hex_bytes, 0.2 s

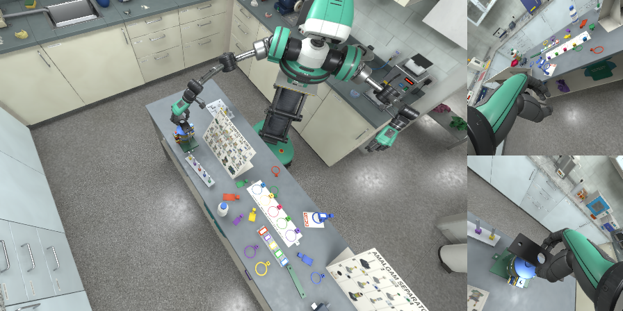R -188 999 720, -2 100 1, -82 -1 -57, 41, tips 15 18 124, 24 74 125, 7 74 125, -10 42 56, -22 42 51. L 805 892 553, 0 100 0, 62 0 78, 18, tips 15 -31 124, 23 -64 125, 6 -63 125, -10 -40 66, -22 -39 59. Base. Camera 1214, 9 88 46, 99 -10 0

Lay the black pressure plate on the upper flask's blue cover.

802804848800800800B7E800800800800800800800800800800800800800800800800800800800800800D03800800800800800800800800800800800800800800800800800800
